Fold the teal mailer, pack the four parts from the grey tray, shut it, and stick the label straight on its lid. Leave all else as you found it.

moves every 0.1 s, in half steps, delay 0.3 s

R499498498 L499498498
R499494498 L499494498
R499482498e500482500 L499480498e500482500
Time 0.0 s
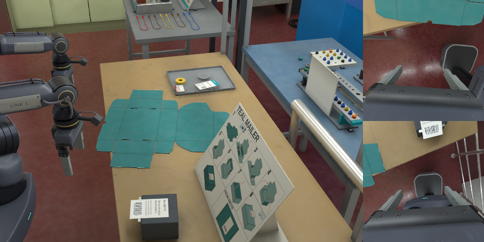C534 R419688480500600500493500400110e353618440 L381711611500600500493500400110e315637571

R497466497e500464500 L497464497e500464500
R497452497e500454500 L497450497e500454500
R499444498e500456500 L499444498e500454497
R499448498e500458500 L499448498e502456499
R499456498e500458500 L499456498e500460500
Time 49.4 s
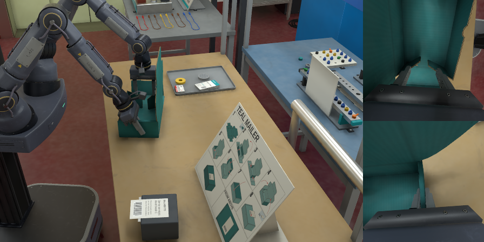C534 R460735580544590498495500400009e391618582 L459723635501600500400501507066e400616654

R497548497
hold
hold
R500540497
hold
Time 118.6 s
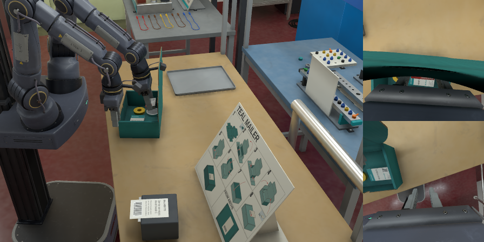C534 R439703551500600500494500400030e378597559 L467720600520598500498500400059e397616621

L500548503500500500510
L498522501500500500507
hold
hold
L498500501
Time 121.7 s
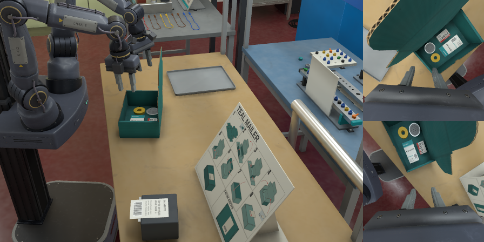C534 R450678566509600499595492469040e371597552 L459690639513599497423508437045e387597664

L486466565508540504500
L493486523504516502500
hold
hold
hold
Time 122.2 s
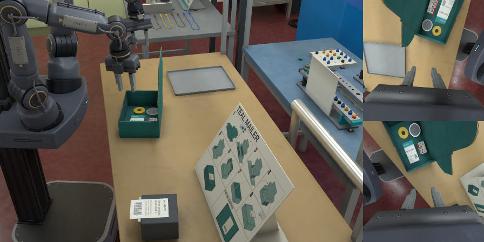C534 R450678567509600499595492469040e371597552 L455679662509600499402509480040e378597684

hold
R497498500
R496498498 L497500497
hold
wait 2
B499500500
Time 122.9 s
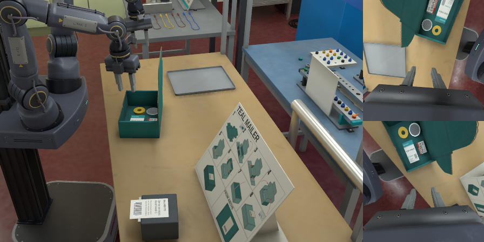C534 R449678566509600499595492469040e371597552 L455679661509600499402509480040e379597684

B491497502
B477491506
B463485509
B456483510
B456484510
L503500500 B465487508
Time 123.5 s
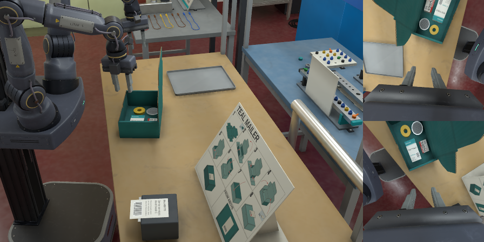C534 R444678566508600499595492470040e367597550 L449679661509600499403508479040e373597683

B481493505
hold
hold
R503500503
R496498501
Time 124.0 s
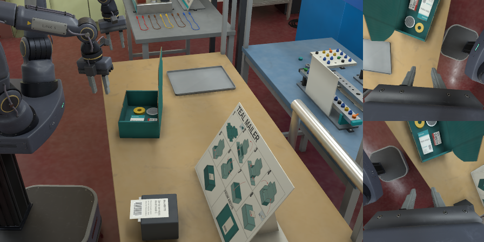C534 R427678562509600500596491472040e350597545 L430678658510600500403509477040e352597678

hold
hold
hold
R506498501 L504498499
R541496503 L540494496
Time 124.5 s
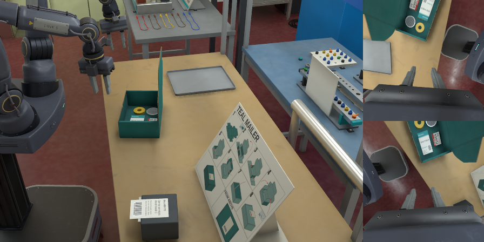C534 R428678563509600500596492472040e350597545 L430679658509600500403509477040e353597678

R581492504 L581490488
R602492505 L602492486
R603494506500498500500 L601492487498502501500
R596496507501492502500 L594494488500506503500
R589498508503486503500 L586498489500512503500
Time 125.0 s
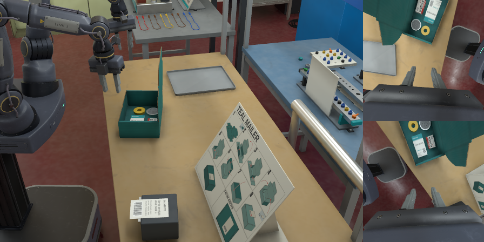C534 R439677563508600500596492472040e357597551 L442677656509600500403509477040e360597671

R580502507501482504500 L581504488498520504500
R578506506502476506500 L578506488498524507500
R575508506504474507500 L572508490498526507500
R569510506504474507500 L568508491498526507500
R542506504501484504500 L542506494498516504500
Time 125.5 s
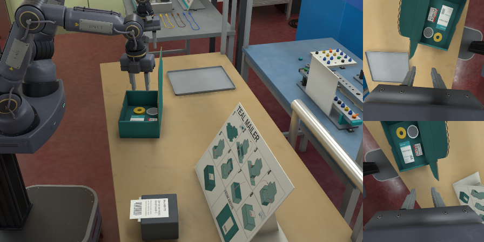C534 R466677565504600502599497485040e386609561 L468677653504600498401503490040e388609660

R514502501500494500500 L513502497
R496496501
hold
hold
hold
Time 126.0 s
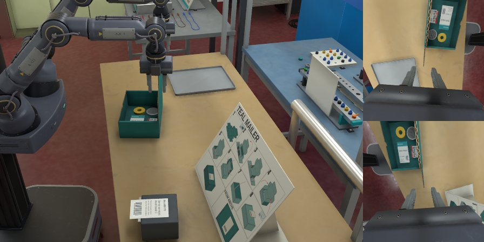C534 R476679566499600503600501498040e397618562 L478679652500600496400500502040e399618658

R499500498 L498500501
R499500498 L498498501
hold
hold
L497500500
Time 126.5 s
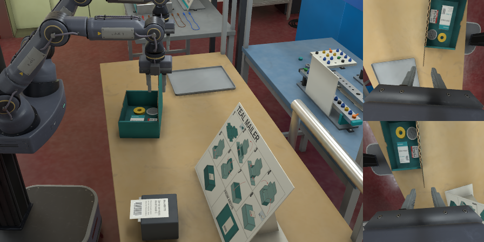C534 R476679566500600503600500498040e397618562 L478679652500600496400500502040e399618658

hold
R498512501500498500500 L497514500
R500538503501498502500 L496538498500500503500e508510491
R500556503500498503500e516516510 L496556498
R500556503 L496556498
R498548504 L496548498
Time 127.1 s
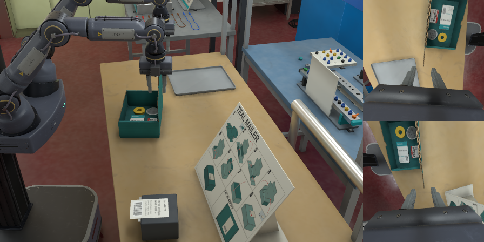C534 R476681566500600503600500498040e397618562 L478681652500600496400500502040e399618658

R496544501 L496546498
R497536500500500500460 L496538498500500500460
hold
L497502500
hold
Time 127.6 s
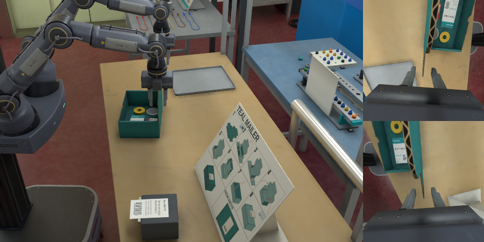C534 R476695567498600503600502499040e400621564 L477695651498600496400498502040e401620657

hold
R497500500
hold
hold
R491500502500514500500 L492498499500486500500
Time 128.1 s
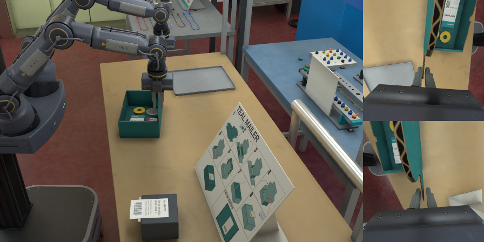C534 R476696567498600503600502499007e400621564 L477697651498600496400498502003e401620657

R478498502500538500500 L480498498500462500500
R471498506500556500500 L469498494501444502500
R469498510500562500500 L467498491501438502500
R469498512500564500500 L467498488501436502500
R470498517500562500500e479484528 L470498486501436502500e478486469
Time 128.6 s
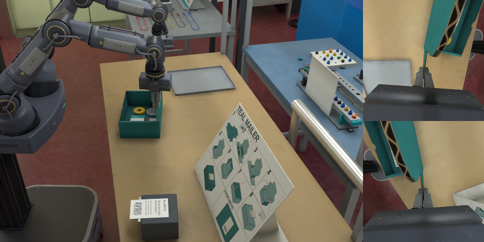C534 R473696567499600503597501476002e397618565 L474696651499600496402499478002e398617656

R472498520500562500500 L472498482501436502500
R475498523498564501500 L474498477501436502500
R479498525498562501500 L477498475501438502500
R480498526498564501500 L479498474501436502500
R482500528498562501500 L482498471501438502500
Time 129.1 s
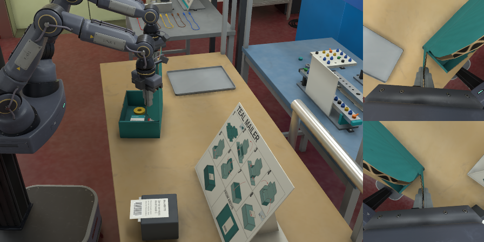C534 R467696571501600503572501431002e392614570 L468696648501600497426499432002e393613651

R486500530500562500500 L486498470501438502500
R488500530500560500500e493504542 L489498470500440500500
R491500530499560498500 L489500470502440499500
R485506525500548487500 L484506477498452488500e472494463
R472516513502522470500 L473516489499478470500e440470480
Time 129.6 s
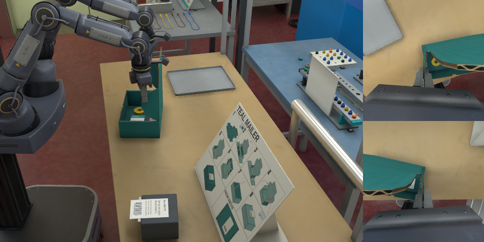C534 R463696578502600501522501403002e387612577 L464696641502600499475500403002e388612643

R460526504500506456500 L461524496499494457500e419458496
R460532502500500453500 L459530500499500454500
R464536501500498453500 L464534501499502454500
R469538500499498454500 L469536500499502454500
R470542501500500453500 L470538498500500453500
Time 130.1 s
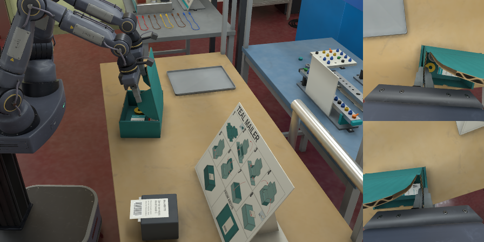C534 R456701582530595500495501400002e371604584 L456701637530595500503499400002e372604637

R474544500499500454500 L473540499500500456500
R479534499499500464500 L482532500499502464500
R487516500500498484500 L490514500500502484500
R496506501500498497500
hold
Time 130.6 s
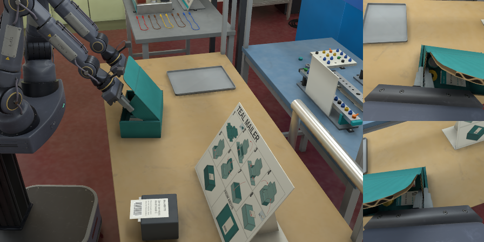C534 R450710582564577499496502400002e365602583 L450711637564577499502498400002e366602637

L497498500500500500500
hold
hold
R497498500500500500500
hold
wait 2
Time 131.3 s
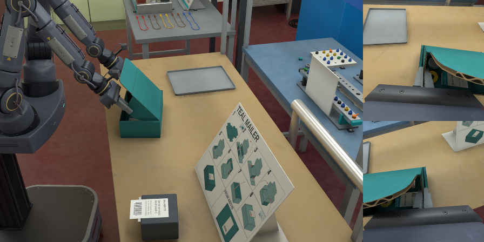C534 R449711582567574499496502400002e366602583 L450712637567574499501498400002e367602638

R498500501500500500520
hold
hold
hold
hold
hold
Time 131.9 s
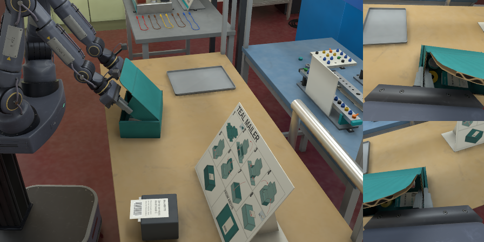C534 R449711582567574499496502400004e366602583 L450712637567574499501498400002e367602638

R490488498
R468464495
R451448481
R453452443
R470468419508500506503
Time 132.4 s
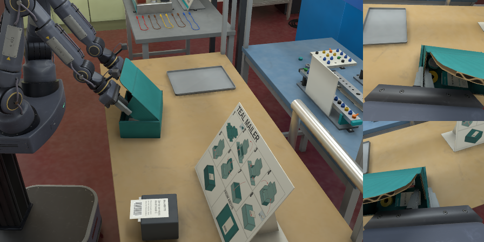C534 R447708581567574499496502400022e362601582 L450711637567575499501498400002e367602638

R483480431529502520500
R491484461547506532504
R498484488552506535500e508510396
R499484506554504538500
R503482516557504539500
